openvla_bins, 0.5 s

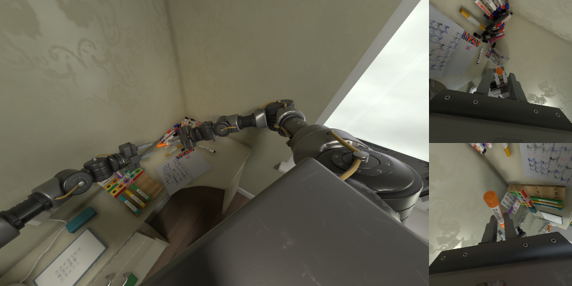R -220 -2 736, -91 26 32, 28 96 2, 15. L -307 26 683, 57 -34 75, 0 -91 -41, 34. Base. Camera 758, 0 -65 -76

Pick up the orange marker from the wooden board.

128 128 128 128 128 128 1 129 128 129 128 128 128 78 128 128 128
